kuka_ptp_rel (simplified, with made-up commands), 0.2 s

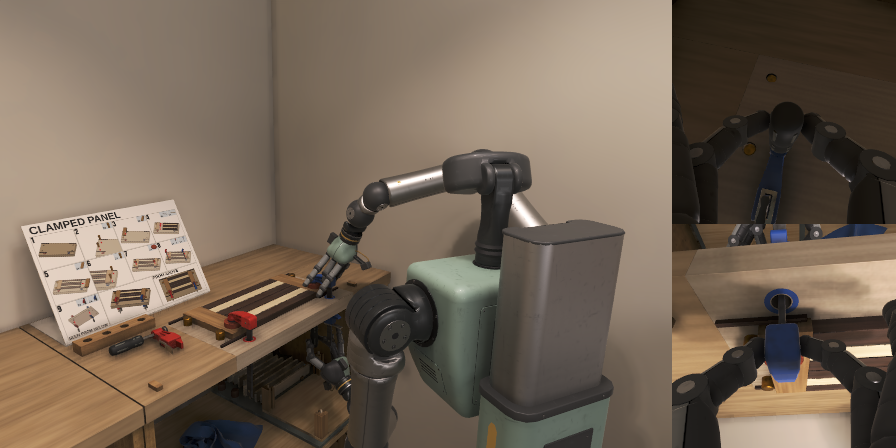R joints 136 -3 -114 92 -51 22 71, 548 137 916, 36 21 -91, -51 86 0, 18, tips 0 -20 144, 23 78 146, 0 16 145, -23 89 140. L joints 8 1 -41 70 72 34 -71, 595 167 701, 78 29 55, -35 94 0, 20, tips 0 21 145, 23 -84 143, 0 -17 147, -23 -87 141. Torso joints 501. Base. Camera -655 650 1413, 89 -39 -24, -40 -92 1

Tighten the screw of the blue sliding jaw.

R: GRIP(3.6)
L: PTP_REL {A1 -0.17, A2 0.66, A3 -0.29, A4 0.56, A5 -0.48, A6 -0.29, A7 0.14}
L: GRIP(18.9)
L: SET_thumb({thumb_x 0.0, thumb_y 2.3, thumb_z -0.2})
L: SET_index({index_x 0.0, index_y -1.1, index_z -0.5})
L: SET_middle({middle_x 0.0, middle_y -2.1, middle_z -0.3})
